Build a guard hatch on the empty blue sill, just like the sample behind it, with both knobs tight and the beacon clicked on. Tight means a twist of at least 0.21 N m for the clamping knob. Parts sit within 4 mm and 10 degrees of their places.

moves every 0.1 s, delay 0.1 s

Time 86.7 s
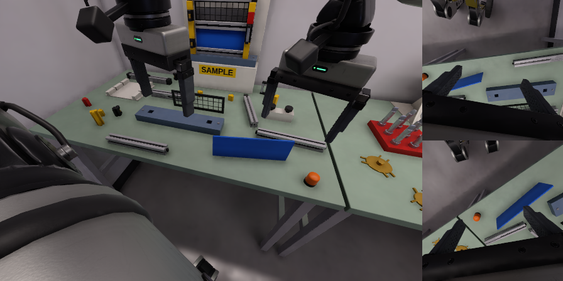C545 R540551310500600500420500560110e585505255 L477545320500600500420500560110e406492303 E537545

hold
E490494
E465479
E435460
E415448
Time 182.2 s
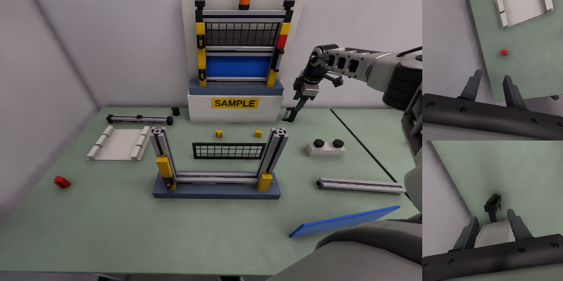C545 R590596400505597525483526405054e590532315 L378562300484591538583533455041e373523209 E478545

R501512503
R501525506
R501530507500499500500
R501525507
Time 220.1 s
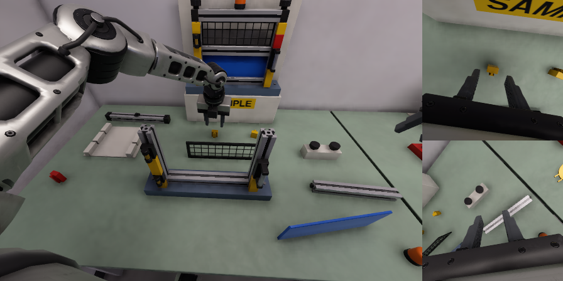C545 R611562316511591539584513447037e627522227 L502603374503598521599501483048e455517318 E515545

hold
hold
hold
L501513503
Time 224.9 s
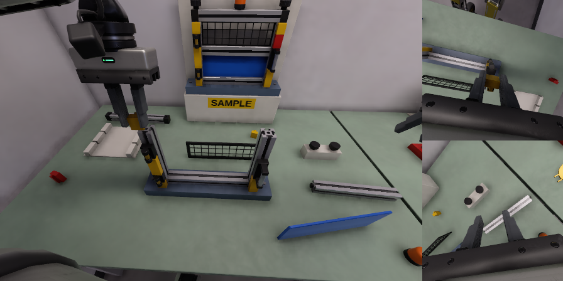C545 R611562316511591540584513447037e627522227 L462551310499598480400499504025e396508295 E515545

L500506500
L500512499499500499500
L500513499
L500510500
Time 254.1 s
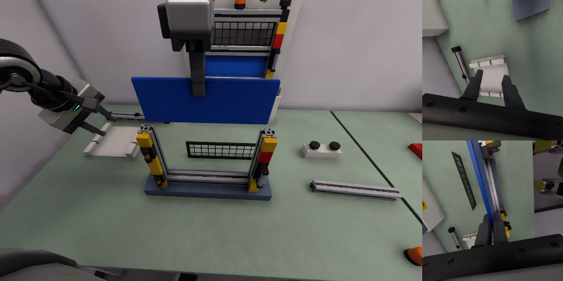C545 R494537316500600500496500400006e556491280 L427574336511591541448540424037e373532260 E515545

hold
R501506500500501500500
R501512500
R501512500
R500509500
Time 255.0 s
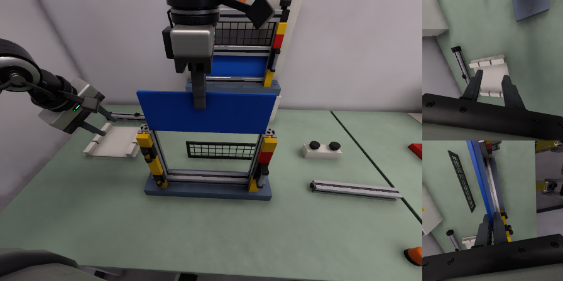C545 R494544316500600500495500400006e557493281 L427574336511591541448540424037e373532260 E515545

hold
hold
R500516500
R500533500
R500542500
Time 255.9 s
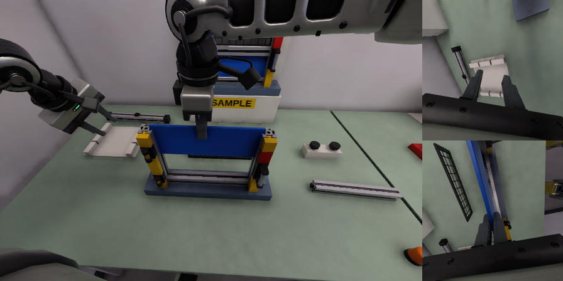C545 R494568316500600500495500400006e559504286 L427574336511591541448540424037e373532260 E515545

R500543500
R500535499
R500525500
R500517500
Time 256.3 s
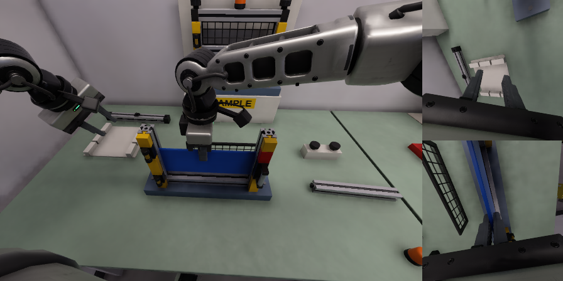C545 R494585316500600500495500400006e558512289 L427574336511591541448540424037e373532260 E515545

R500512500
R500506500
hold
hold
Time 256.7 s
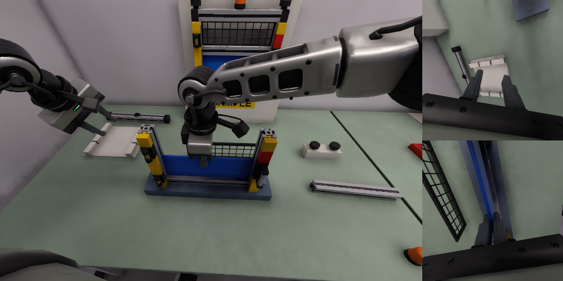C545 R494589316500600500495500400006e557513289 L427574336511591541448540425037e373532260 E515545

R500502500500500500540
R500502500500500500540
R500502500500500500540
R500502500500500500540
R500502500500500500540
R500500500500500500517
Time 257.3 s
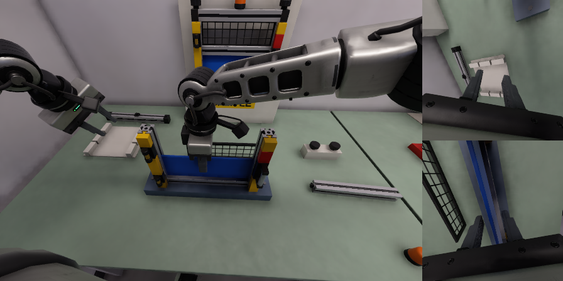C545 R494590316500600500495500400046e557513289 L427574336511591541448540424037e373532260 E515545

hold
hold
R500492500
R500479500
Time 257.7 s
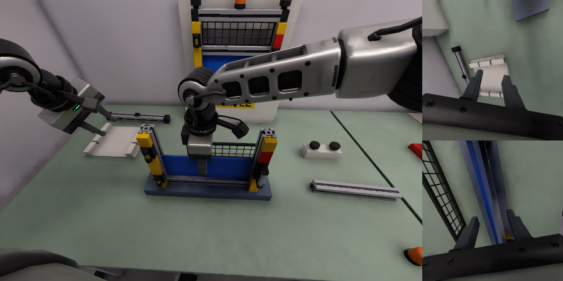C545 R494589316500600500495500400052e558513289 L427574336511591541448540424037e373532260 E515545

R507467500
R518460499500501500500
R530456498
R538456498
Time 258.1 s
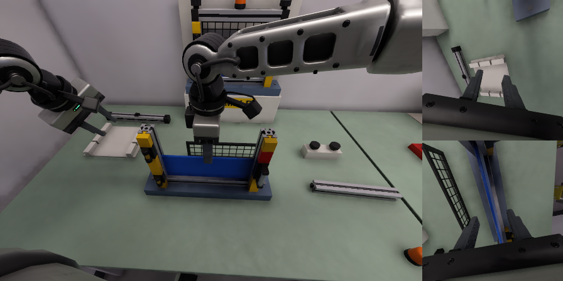C545 R501572315500600500494500400052e566504285 L427574336511591541448540425037e373532260 E515545

R542457498
R543457498499501500500
R545459498
R550465498
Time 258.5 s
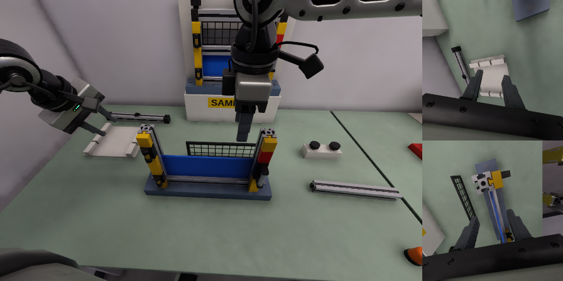C545 R517556315500600500493500400052e578498279 L427574336511591541448540425037e373532260 E515545

R554473498500501499500
R558482497
R560490497500501500500
R561496497
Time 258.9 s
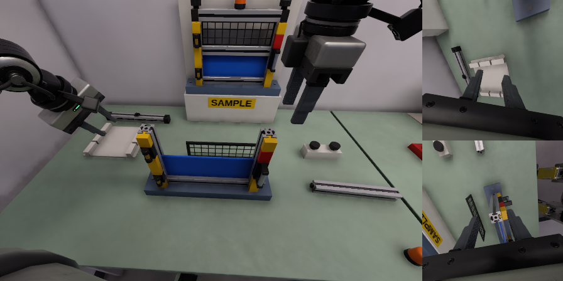C545 R545545313500600500492500400052e598496265 L427574336511591541448540425037e373532260 E515545

R561501497499501499500
R561504497499501499500
R558512498
R555523498500501500500
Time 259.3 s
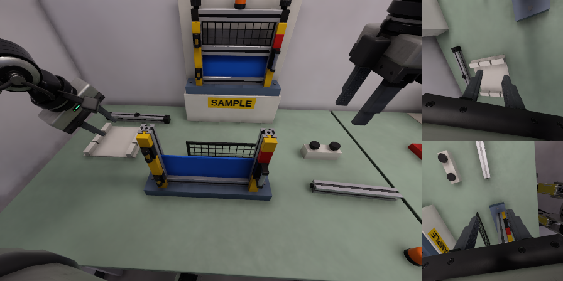C545 R568546312500600500491500400052e609500256 L427574336511591541448540425037e373532260 E515545

R548534498
R540544498500501499500
R534550498500501499500e513520487
R530553499
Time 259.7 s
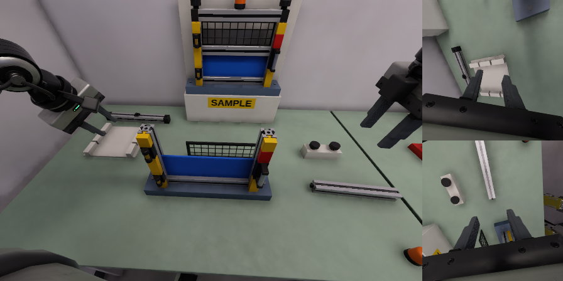C545 R587562312500600500490500400052e618510248 L427574336511591541448540425037e373532260 E515545

R529553499500501500500
R529554499
R527550499501501500500
R524544499
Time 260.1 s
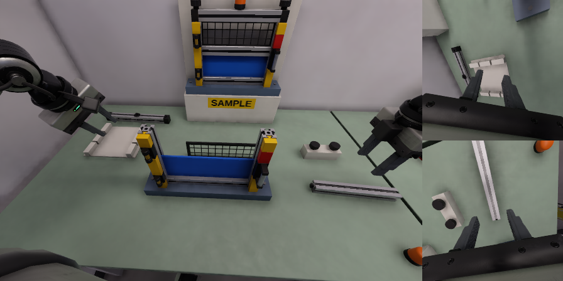C545 R601588311499600500489499401052e623522243 L427574336511591541448540424037e373532260 E515545

R518531499500501499500
R509517499
R502505500
hold
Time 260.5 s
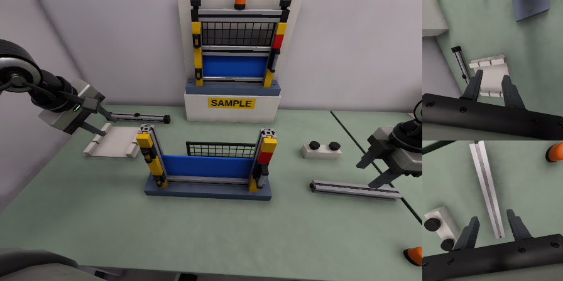C545 R606597311500600499488499401052e623525243 L427574336511591541448540424037e373532260 E515545

hold
R500500500
R500502500
R500514500
R499527501501500500500e499507504
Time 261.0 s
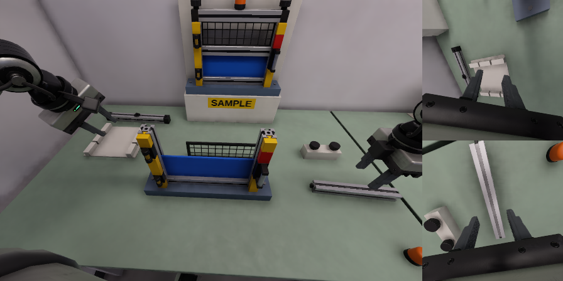C545 R606599311500600500488500401052e623526244 L427574336511591541448540424037e373532260 E515545

R499533500e498508506
R499533500
R500531500
R500526500
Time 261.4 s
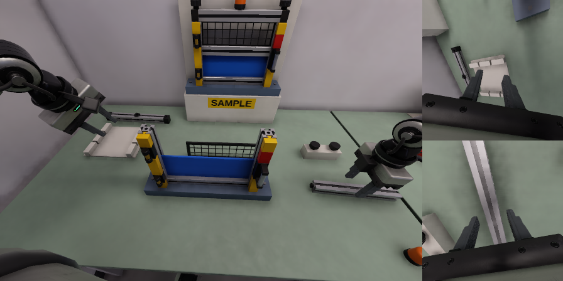C545 R606614311500600500488500401052e622530247 L427574336511591541448540424037e373532260 E515545

R500517500
R500508500
hold
hold
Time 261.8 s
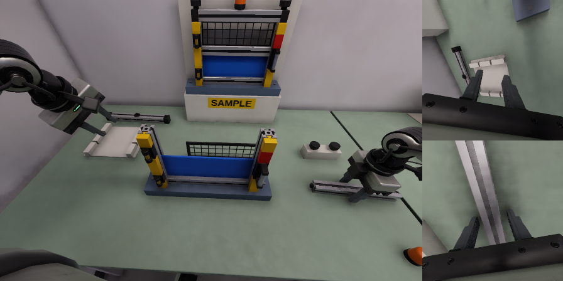C545 R606618311500600500488500401052e622532248 L427574336511591541448540424037e373532260 E515545

hold
R500500500500500500460
R500500500500500500460
R500500500500500500460
R500500500500500500470
hold
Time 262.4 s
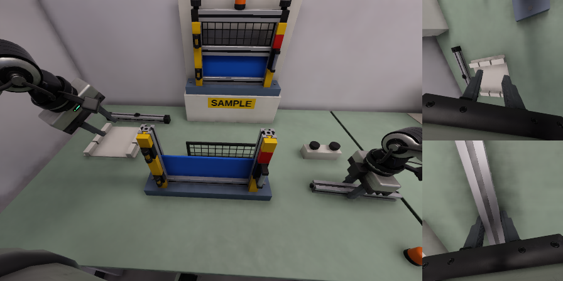C545 R606618311500600500488500401030e622532248 L427574336511591541448540424037e373532260 E515545

hold
R500492500
R499478500
R492462502
R481450502
R474444501500499500500e499478499
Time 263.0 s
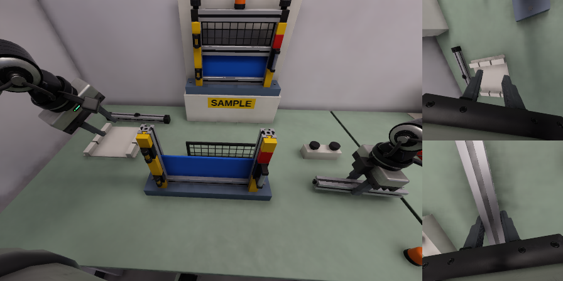C545 R603607311500600501488501401030e622527245 L427574336510591541448540424037e373532260 E515545

R471443501e497476501
R470444501500499500500e495476504
R469444502
R469444502500499500500
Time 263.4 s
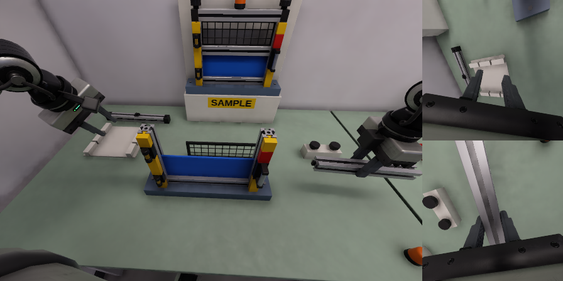C545 R591583311500600501489501401030e621517247 L427574336510591541448540424037e373532260 E515545

R469444502
R467446502499499500500
R463450502
R456458502500498500500e479475518
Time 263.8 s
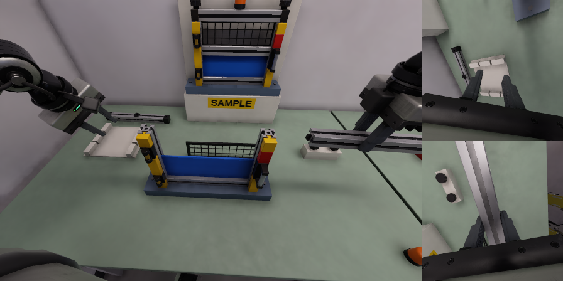C545 R577560312500600500490500400030e615507252 L427574336510591541448540424037e373532260 E515545

R448469503e475476522
R442481503e471481526
R439492503500499501500e468486528
R438497503e465489528
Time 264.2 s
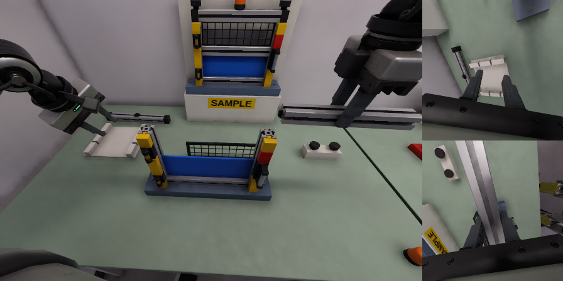C545 R554549313500600500492500400030e602499263 L427574336510591541448540424037e373532260 E515545

R437499503500499500500e461490528
R437500503e457492527
R438502503500499500500e455495525
R438503503e453496521
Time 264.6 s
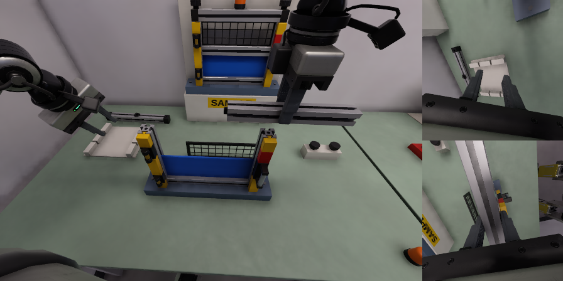C545 R527549314501600500493500400030e584495275 L427574336510591541448540424037e373532260 E515545

R438505503501499501500
R442505503
R449505503500499500500
R463504502500499500500
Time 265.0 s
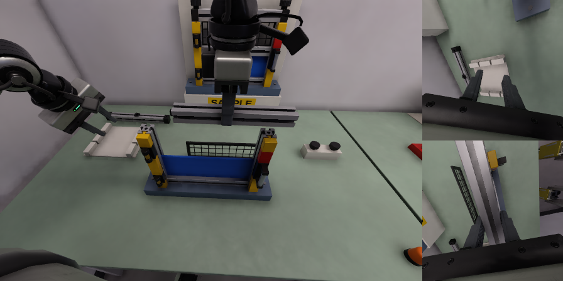C545 R501551315500600500494500400030e562496282 L427574336510591541448540424037e373532260 E515545

R481502501
R495500501
hold
hold
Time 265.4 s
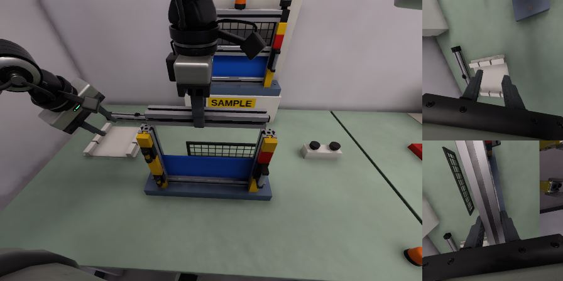C545 R493552316500600500495500400030e558496283 L427574336510591541448540424037e373532260 E515545

hold
R500503500500499504500
R499507500500499507500
R500510500500500505500
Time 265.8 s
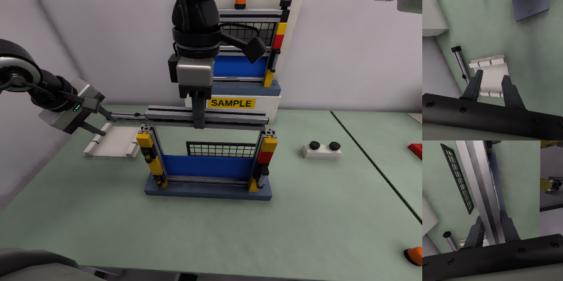C545 R493554316496600500496500400030e559497283 L427574336511591541448540424037e373532260 E515545

R500510499
R501508499
R502505500
R502505500500500498500
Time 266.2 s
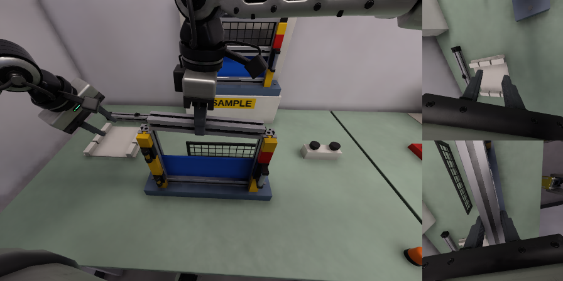C545 R494558316493600500496500400030e562499284 L427574336511591541448540424037e373532260 E515545

R501507500500500497500
R500507500500500497500
R499506500500500497500
R499505500500499497500
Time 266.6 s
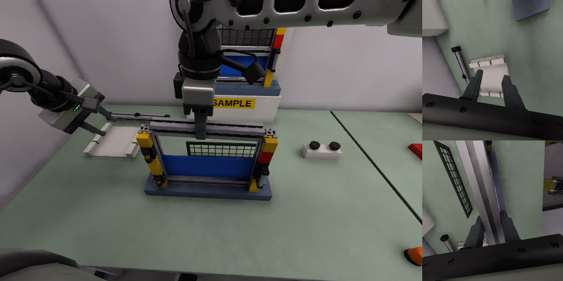C545 R494561316498600500495500400030e560500284 L427574336510591541448540424037e373532260 E515545

R500505500500499497500
R500503500
hold
hold
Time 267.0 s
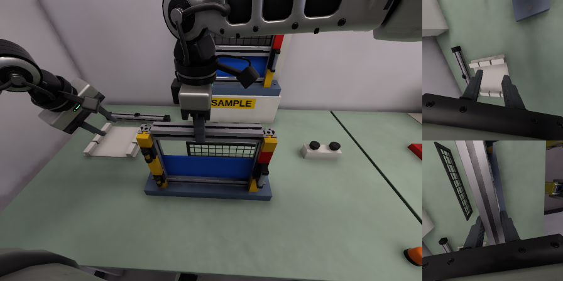C545 R493563316500600500496500400030e558501285 L427574336511591541448540424037e373532260 E515545

hold
R500512500
R500527500
R500535500
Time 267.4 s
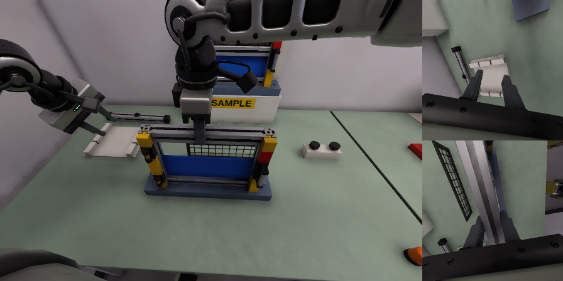C545 R493567316500600500496500400030e558501285 L427574336511591541448540425037e373532260 E515545

R500534500
R500526500
R500517500
R500511500
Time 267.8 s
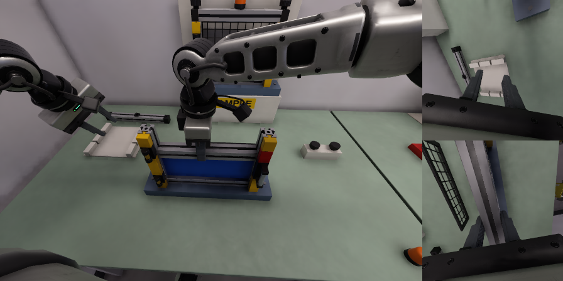C545 R494581316500600500496500400030e558509288 L427574336511591541448540424037e373532260 E515545

R500508500
R500504500
hold
hold
R500502500500500500511
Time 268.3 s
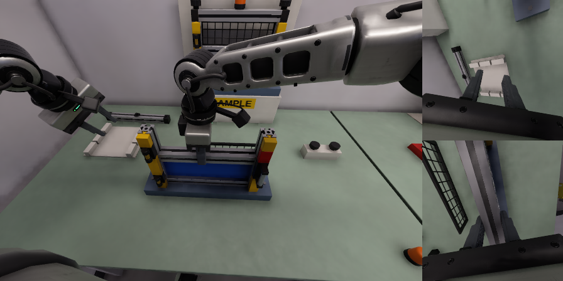C545 R493583316500600500496500400030e558510288 L427574336511591541448540425037e373532260 E515545

hold
hold
hold
R500497500
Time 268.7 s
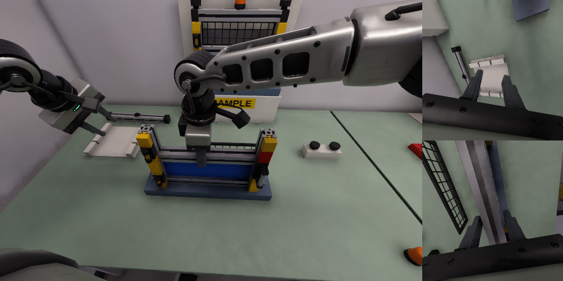C545 R493583316500600500496500400041e558510288 L427574336511591541448540424037e373532260 E515545

R500485500
R502472504
R509471519
R516480536
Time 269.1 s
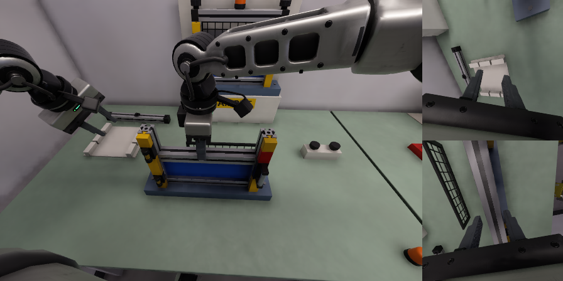C545 R494575317500600500496500400041e558507287 L427574336511591541448540425037e373532260 E515545

R521500548
R523518550
R520528544
R516530534
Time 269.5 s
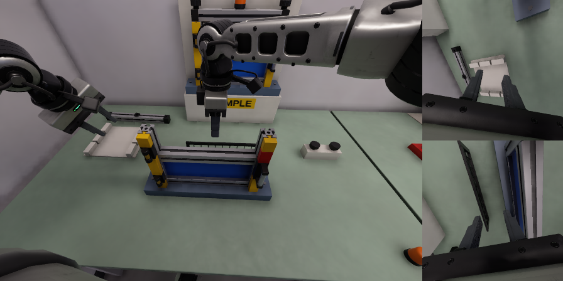C545 R504579339500600500496500400041e555515290 L427574336510591541448540424037e373532260 E515545

R509521520
R503510509
hold
R500501501
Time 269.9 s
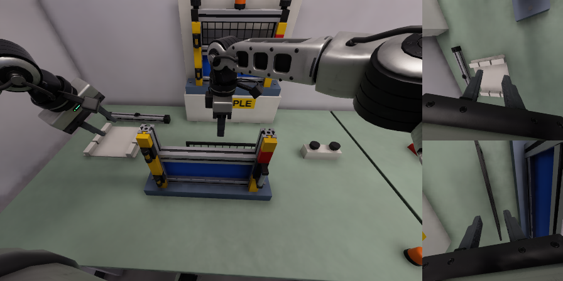C545 R506584345500600500496500400041e553520291 L427574336510591541448540424037e373532260 E515545

hold
hold
R500513500500500500487
R500527500
R500535499
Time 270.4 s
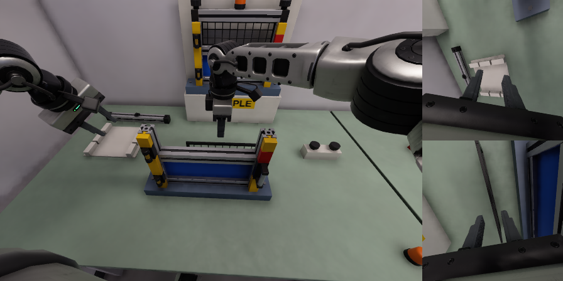C545 R506590345500600500496500400028e553523291 L427574336511591541448540424037e373532260 E515545

R500534499
R500531500
R500526500
R500517500
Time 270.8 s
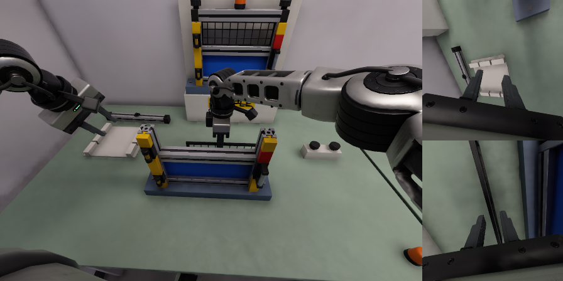C545 R507604345500600500496500400028e552530291 L427574336511591541448540424037e373532260 E515545

R499508500
R500503500
hold
hold
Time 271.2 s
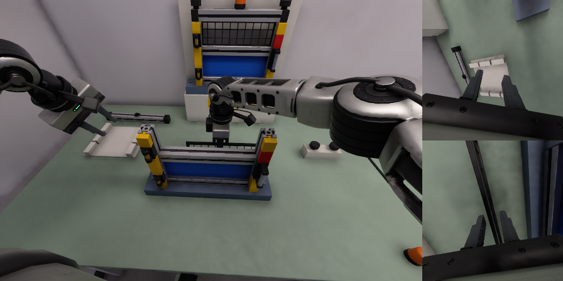C545 R506606345500600500496500400028e551532291 L427574336511591541448540424037e373532260 E515545

hold
R500499500500500500472
hold
hold
hold
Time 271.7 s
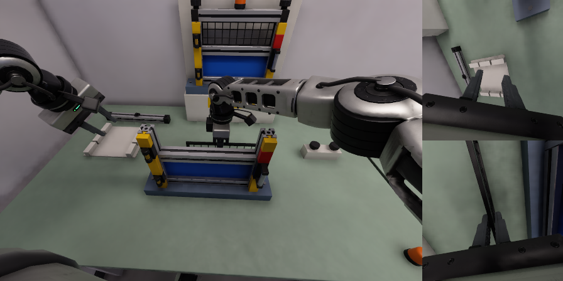C545 R507606345500600500496500400005e551532291 L427574336511591541448540424037e373532260 E515545

R499498500
R500487500
R500474499
R498460495
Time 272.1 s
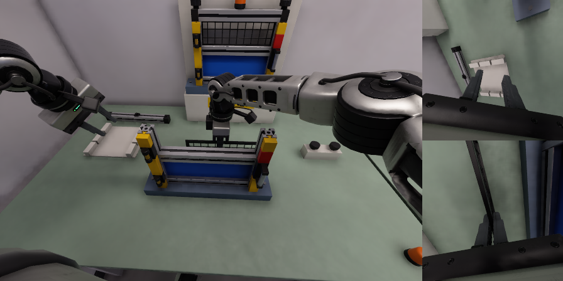C545 R506600344500600500496500400005e553528291 L427574336511591541448540424037e373532260 E515545

R496451490
R494446486
R494445484
R493444484
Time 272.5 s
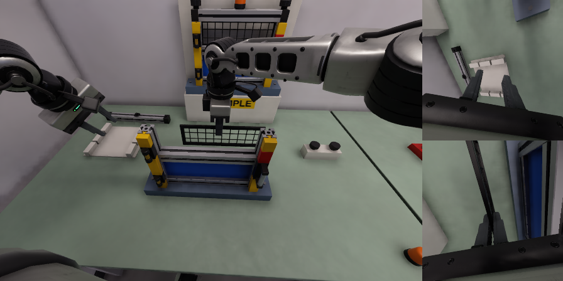C545 R505581340500600501496501400005e555518290 L427574336511591541448540424037e373532260 E515545

R493444484
R493444484
R493445483
R490448478
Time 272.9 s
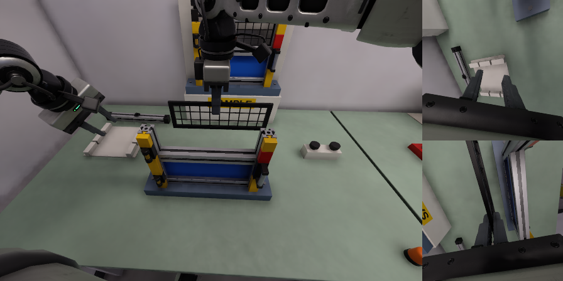C545 R501554332500600501496501400005e556501285 L427574336511591541448540424037e373532260 E515545

R488454472
R486469467
R485485466
R490496476
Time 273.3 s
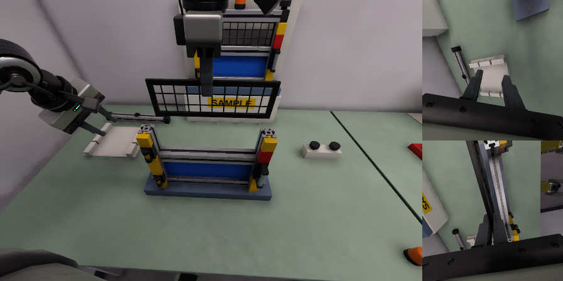C545 R495540319500600501496501400005e556492281 L427574336511591541448540424037e373532260 E515545

R495500489
hold
hold
hold
R501506500499501500500
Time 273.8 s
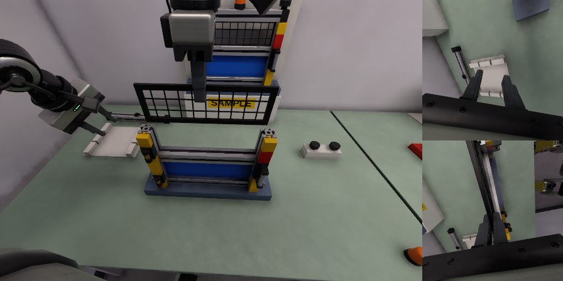C545 R494540316500600500496500400005e557492280 L427574336511591541448540424037e373532260 E515545

R501512500
R501513501
R500509500
R500508500
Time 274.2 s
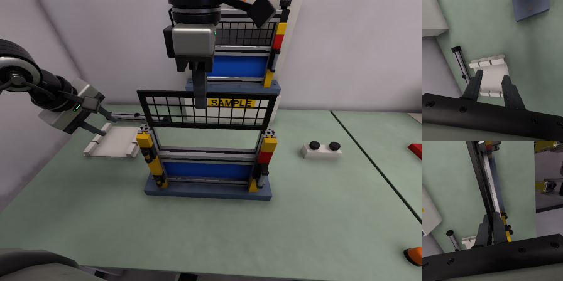C545 R494544316500600499495499400005e557493281 L427574336511591541448540424037e373532260 E515545

R500508500
R500505500
hold
hold
